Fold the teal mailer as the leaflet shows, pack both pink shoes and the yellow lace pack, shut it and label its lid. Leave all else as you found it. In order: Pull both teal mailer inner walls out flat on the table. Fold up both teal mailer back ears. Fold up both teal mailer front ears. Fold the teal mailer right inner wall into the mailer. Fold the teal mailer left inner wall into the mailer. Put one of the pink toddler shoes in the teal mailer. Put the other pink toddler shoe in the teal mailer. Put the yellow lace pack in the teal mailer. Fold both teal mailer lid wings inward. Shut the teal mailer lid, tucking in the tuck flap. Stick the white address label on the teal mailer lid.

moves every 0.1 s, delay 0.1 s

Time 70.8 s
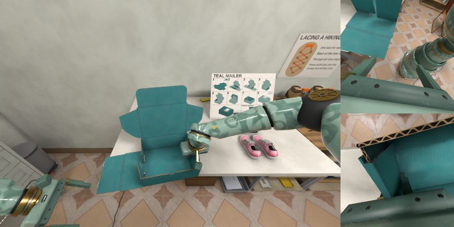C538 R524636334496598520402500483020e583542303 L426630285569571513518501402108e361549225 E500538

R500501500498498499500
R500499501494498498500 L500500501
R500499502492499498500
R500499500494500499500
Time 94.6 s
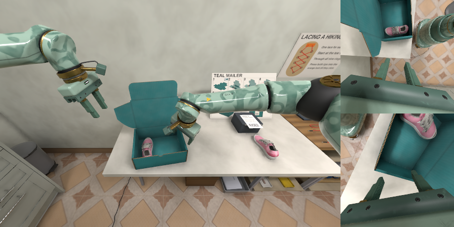C538 R520611343497597523436480574074e588536300 L436571338517598503482506402040e385517277 E500538

R566501502497538509500
R566501501497538508500
R566500501498538508500
R565500502498538508500
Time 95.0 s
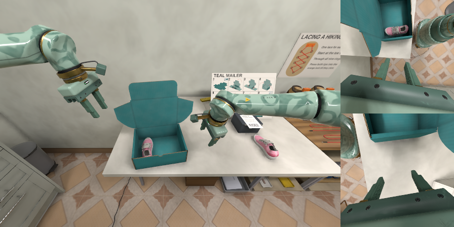C538 R548611344497598521488478597074e609539289 L436571338517598503482506402040e385517277 E500538

R565500502498538507500
R565500502498538507500
R564500502498538507500
R565501502498538507500
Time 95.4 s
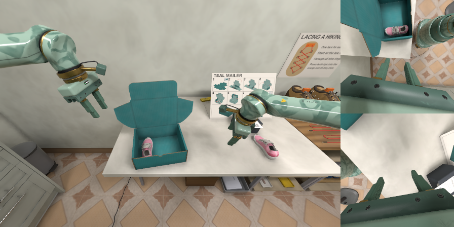C538 R576611345498598520545483588074e621542276 L436571338517598503482506402040e385517277 E500538

R565500502498538507500
R564500502498538507500
R564500502498538507500
R564500502499538507500
